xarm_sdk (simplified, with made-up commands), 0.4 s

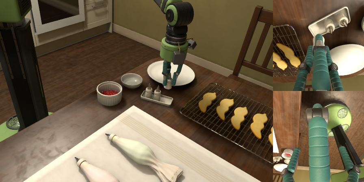R 477 2 295, 0 0 -100, 0 -100 0, 102. L 295 648 95, 0 0 -100, -43 -90 0, 22. Camera 975 457 551, -80 10 -59, 8 100 6
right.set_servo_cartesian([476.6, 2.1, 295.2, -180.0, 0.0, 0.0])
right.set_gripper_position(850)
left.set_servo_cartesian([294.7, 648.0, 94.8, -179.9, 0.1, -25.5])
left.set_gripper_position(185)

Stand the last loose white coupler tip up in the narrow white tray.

right.set_servo_cartesian([476.6, 2.0, 295.2, -180.0, 0.0, 0.0])
left.set_servo_cartesian([295.5, 647.5, 59.1, -179.9, 0.0, -26.0])
left.set_gripper_position(156)
